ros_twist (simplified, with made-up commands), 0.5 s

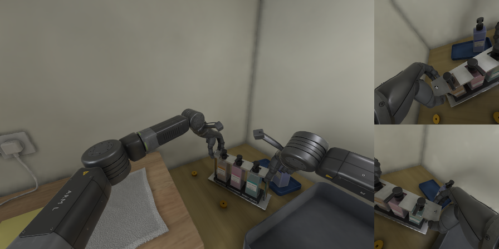R 648 -35 908, 9 28 -96, 95 -30 0, 45, tips 14 13 124, 23 73 126, 6 73 125, -10 43 56, -22 42 51. L 711 175 907, -5 -13 -99, -95 30 1, 45, tips 15 -14 124, 24 -74 125, 7 -74 125, -10 -42 56, -22 -41 51. Base. Head 25 14. Camera 172 41 1293, 82 41 -40, 42 -90 -7

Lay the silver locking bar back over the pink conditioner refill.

right_twist: {linear: {x: 0.001, y: 0.000, z: 0.022}, angular: {x: 0.00, y: 0.00, z: 0.00}}
right_gripper: {position: 0.052}
right_thumb: {thumb_x: 0.000, thumb_y: -0.042, thumb_z: 0.006}
right_index: {index_x: 0.002, index_y: 0.023, index_z: 0.003}
right_middle: {middle_x: 0.001, middle_y: 0.025, middle_z: 0.004}
right_ring: {ring_x: 0.000, ring_y: 0.000, ring_z: 0.000}
right_little: {little_x: 0.000, little_y: 0.000, little_z: 0.000}
left_twist: {linear: {x: -0.001, y: 0.000, z: 0.016}, angular: {x: 0.00, y: 0.00, z: 0.00}}
left_gripper: {position: 0.051}
left_thumb: {thumb_x: 0.000, thumb_y: 0.041, thumb_z: 0.006}
left_index: {index_x: 0.001, index_y: -0.024, index_z: 0.004}
left_middle: {middle_x: 0.001, middle_y: -0.025, middle_z: 0.006}
left_ring: {ring_x: 0.000, ring_y: 0.000, ring_z: 0.000}
left_little: {little_x: 0.000, little_y: 0.000, little_z: 0.000}
cmd_vel: {linear: {x: 0.000, y: 0.000}, angular: {z: 0.000}}
head: {pan: 0.00, tilt: 0.00}
